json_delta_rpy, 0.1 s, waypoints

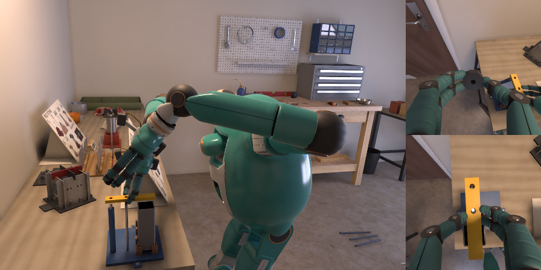R 461 207 1000, 33 -2 -94, 1 -100 2, 20, tips 0 -18 145, 12 19 146, -12 19 146. L 494 391 1151, 64 -12 -76, -18 -98 0, 27, tips 0 23 145, 12 -22 146, -12 -20 146. Base. Camera 462 1099 1463, -23 -93 -29, -97 23 4

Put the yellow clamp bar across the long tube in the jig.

{"right": {"position": {"x": -0.1, "y": 0.2, "z": -3.9}, "rotation": {"roll": 0.0, "pitch": -0.8, "yaw": -0.4}, "grip": 0.05, "thumb": {"thumb_x": 0.0, "thumb_y": 23.2, "thumb_z": -10.3}, "index": {"index_x": 0.0, "index_y": -18.8, "index_z": -7.3}, "middle": {"middle_x": 0.0, "middle_y": -19.0, "middle_z": -7.2}}, "left": {"position": {"x": 0.1, "y": 0.1, "z": -0.2}, "rotation": {"roll": 0.1, "pitch": 0.6, "yaw": 0.3}, "grip": 0.09, "thumb": {"thumb_x": 0.0, "thumb_y": -25.6, "thumb_z": -10.4}, "index": {"index_x": 0.0, "index_y": 23.0, "index_z": -9.0}, "middle": {"middle_x": 0.0, "middle_y": 18.5, "middle_z": -6.3}}, "base": {"forward": -0.2, "left": 0.1, "turn_left": 0.0}}
